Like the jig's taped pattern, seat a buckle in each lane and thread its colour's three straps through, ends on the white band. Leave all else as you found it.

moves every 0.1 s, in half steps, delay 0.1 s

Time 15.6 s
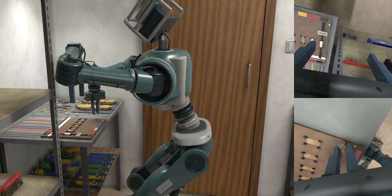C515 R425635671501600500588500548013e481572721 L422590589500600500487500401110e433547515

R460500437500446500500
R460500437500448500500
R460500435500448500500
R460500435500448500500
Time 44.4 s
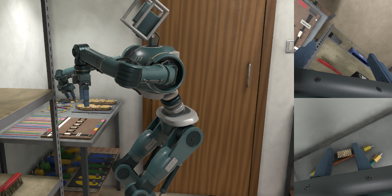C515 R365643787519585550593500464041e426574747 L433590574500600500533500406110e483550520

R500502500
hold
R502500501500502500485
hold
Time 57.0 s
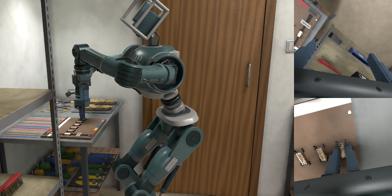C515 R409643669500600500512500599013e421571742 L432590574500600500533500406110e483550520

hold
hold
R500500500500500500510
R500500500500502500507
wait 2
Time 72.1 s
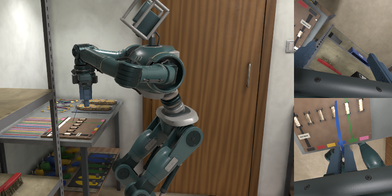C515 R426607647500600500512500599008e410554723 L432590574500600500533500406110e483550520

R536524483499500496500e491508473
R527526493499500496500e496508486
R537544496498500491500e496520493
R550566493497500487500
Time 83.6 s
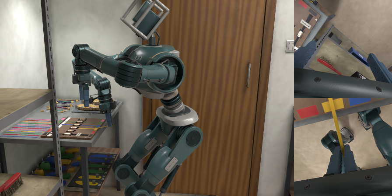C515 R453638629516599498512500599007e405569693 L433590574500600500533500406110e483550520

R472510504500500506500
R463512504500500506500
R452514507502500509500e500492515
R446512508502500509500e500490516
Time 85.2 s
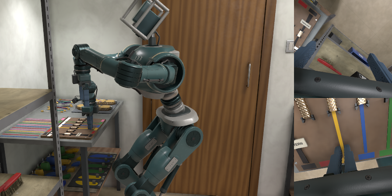C515 R426642633500600500512500599007e405565701 L433590574500600500533500406110e483550520

R500502500500500500508
hold
hold
hold
R494494500
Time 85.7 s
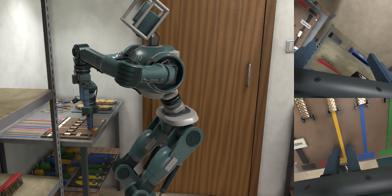C515 R426643633500600500512500599015e405565701 L432590574500600500533500406110e483550520

R481484503
R471476508
R468472518
R473474523
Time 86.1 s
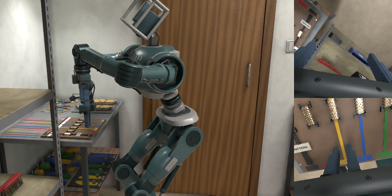C515 R422639634500600500512500599015e405563704 L432590574500600500533500406110e483550520

R477480523
R469486531
R450490546
R427494560
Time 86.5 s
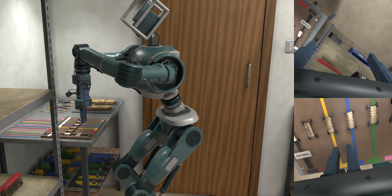C515 R416635640500600500512500599015e406560711 L433590574500600500533500406110e483550520

R410498570
R403500572
R400500574
R400500576e518496538
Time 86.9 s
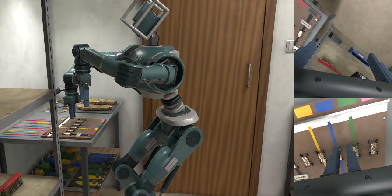C515 R396635654500600500512500599015e410560725 L433590574500600500533500406110e483550520

R400500576e515494529
R403504570
R413512565
R428518555
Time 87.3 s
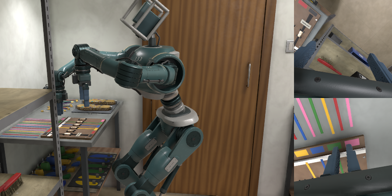C515 R376635670500600500512500599015e414560732 L433590574500600500533500406110e483550520

R450520538
R472514519
R490506507
hold
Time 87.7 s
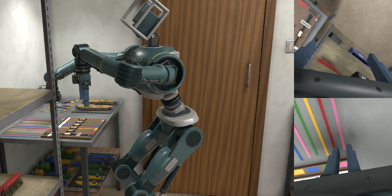C515 R366638676500600500512500599015e414562732 L432590574500600500533500406110e483550520

hold
hold
R500512500500502500500
R500524500
R500530500
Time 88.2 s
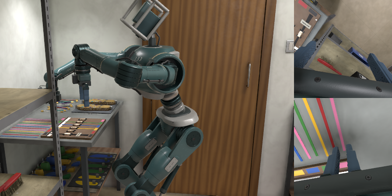C515 R366639677500600500512500599015e413562732 L433590574500600500533500406110e483550521

R500528500
R500524500
R498516499
R500508500
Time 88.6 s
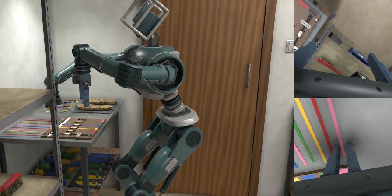C515 R366645677500600500513500599015e413565731 L433590574500600500533500406110e483550520

hold
hold
R500504500500500500492
hold
hold
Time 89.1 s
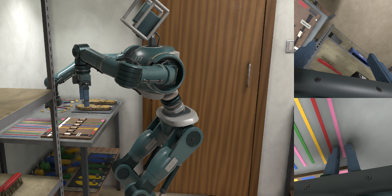C515 R366646677500600500513500599013e413565730 L433590574500600500533500406110e483550521

hold
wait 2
R504486499
R511462499
R522424496
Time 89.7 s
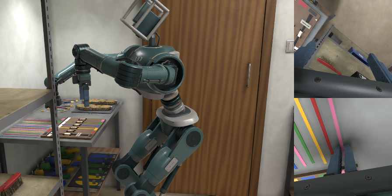C515 R366645677500600500513500599008e413565731 L432590574500600500533500406110e483550520

R535400495e518452530
R554390492
R576392490
R594402485499500496500
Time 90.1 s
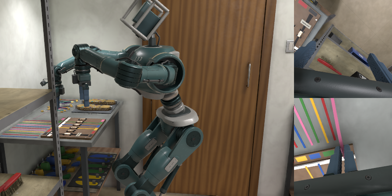C515 R374626676499600500513500599008e417557737 L432590574500600500533500406110e483550520

R604412484500500494500
R618436479499500489500
R629460478497500487500
R638480476498498485500e510486509
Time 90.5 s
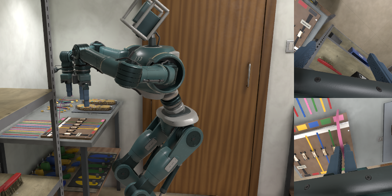C515 R395608672502600499513500599008e422551743 L433590574500600500533500406110e483550521

R638490476499498483500
R621502478497500481500
R599510482497500481500
R565514489499500483500
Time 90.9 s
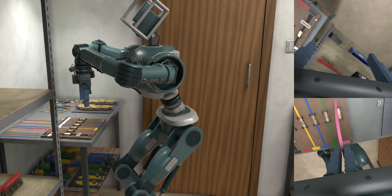C515 R422605668513599498512500599008e423549744 L433590574500600500533500406110e483550520

R541520493498500485500
R540538492498500479500
R550558491496500470500
R563576491494500463500e491540493
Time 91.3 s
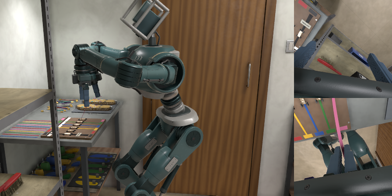C515 R434610666525597497512500599008e422552743 L433590574500600500533500406110e483550520

R567584492494500461500e490546491
R556570493495500467500e491540489
R537546496496500478500
R519522497499500489500
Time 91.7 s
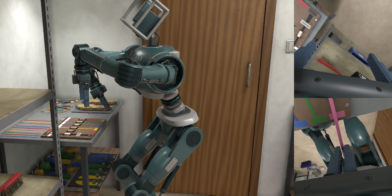C515 R447626665550587494512500599008e420561742 L432590574500600500533500406110e483550520

hold
hold
hold
R513504499
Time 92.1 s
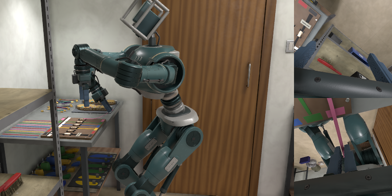C515 R449629664554584494512500599008e419563741 L432590574500600500533500406110e483550520

R526512497
R535516495
R533516495
R517514499499502502500
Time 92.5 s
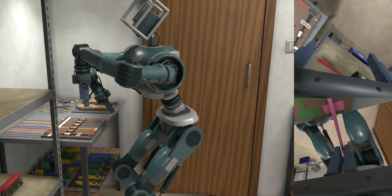C515 R454631664554584494512500599008e419564740 L433590574500600500533500406110e483550520

R502512501500500506500
R491510502502500509500
R487510501501500511500
R485510502501500511500
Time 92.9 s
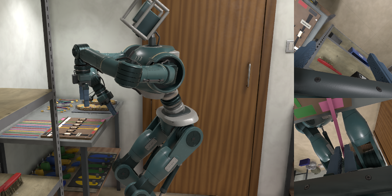C515 R455633664551586494512500599008e418565739 L433590574500600500533500406110e483550520

R483512501501500511500
R476516504502500515500
R467520505502500521500
R461520506503500526500
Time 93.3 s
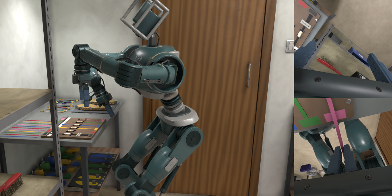C515 R451636664543590495512500599008e418565739 L432590574500600500533500406110e483550520

R457518505504500528500
R455516506504500528500
R455514506503500528500
R453512505503500528500e497490497
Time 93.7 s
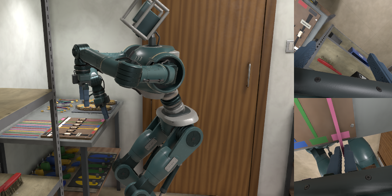C515 R443640665524597497512500599008e417564738 L432590574500600500533500406110e483550520

R452508507504500528500
R459506507504500524500
R467506505503500519500
R481502503
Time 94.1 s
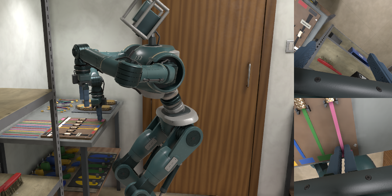C515 R433642666505600499512500599008e417563737 L433590574500600500533500406110e483550520

R494500500501500504500
hold
hold
R500500500500500500508
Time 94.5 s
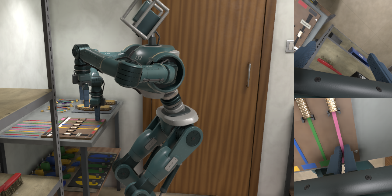C515 R431642667500600500512500599008e417563737 L433590574500600500533500406110e483550520

hold
hold
hold
R498498499
R487490501
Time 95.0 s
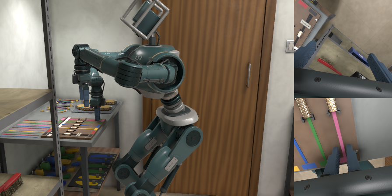C515 R431642667500600500512500599016e417563737 L432590574500600500533500406110e483550520

R474480503
R466474503
R464472502
R462478502
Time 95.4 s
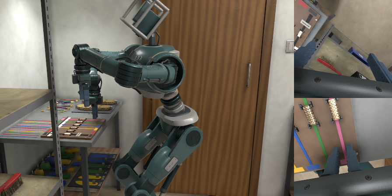C515 R426639667500600500512500599016e418561739 L433590574500600500533500406110e483550520

R460484503
R436490505
R409492506
R388496508e494492490
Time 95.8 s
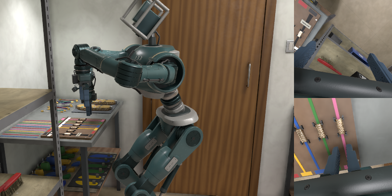C515 R416635668500600500512500599016e419559740 L433590574500600500533500406110e483550520

R377500509e488492482
R373500510e483494472
R374500510
R381508508
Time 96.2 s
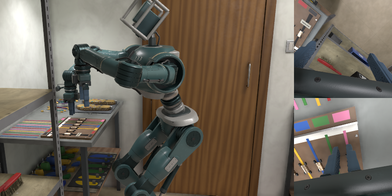C515 R391635669501600500512500599016e417558737 L432590574500600500533500406110e483550520

R394514507
R421518507
R449518504
R475512501
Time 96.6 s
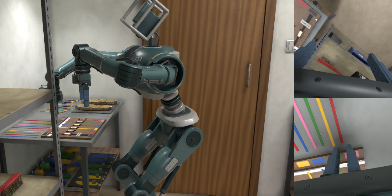C515 R369637671501600500512500599016e412560729 L432590574500600500533500406110e483550521

hold
hold
hold
R502512501
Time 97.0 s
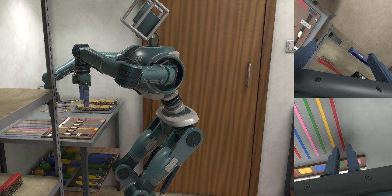C515 R366638671500600500512500599016e411561727 L433590574500600500533500406110e483550521

R502524501
R502530501
R500528500
R500524500
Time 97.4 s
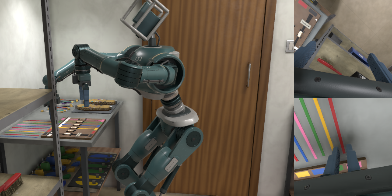C515 R366642671500600500512500599016e411563727 L432590574500600500533500406110e483550521

R500516500
R500508500
hold
R500504500500500500492
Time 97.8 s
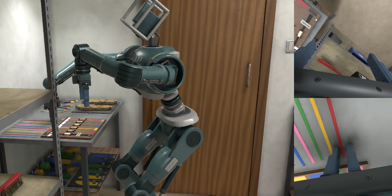C515 R366646671500600500512500599016e411564726 L433590574500600500533500406110e483550521

hold
hold
hold
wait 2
R503486497
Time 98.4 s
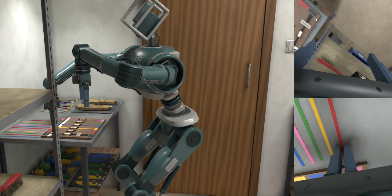C515 R366646671500600500512500599008e411564726 L433590574500600500533500406110e483550521

R509464496
R519430499
R532406499e513456527
R550396493e520446533
